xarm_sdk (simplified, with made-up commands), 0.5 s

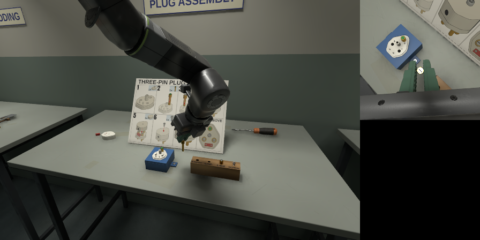R 636 -187 124, 34 46 -82, 81 -59 0, 10. Base. Camera 130 -383 417, 86 34 -39, 36 -93 -3
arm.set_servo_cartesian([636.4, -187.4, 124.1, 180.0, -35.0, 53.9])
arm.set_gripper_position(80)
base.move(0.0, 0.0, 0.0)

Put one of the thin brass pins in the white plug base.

arm.set_servo_cartesian([628.2, -110.7, 105.3, 180.1, -35.0, 53.8])
arm.set_gripper_position(3)
base.move(0.0, 0.1, 0.0)
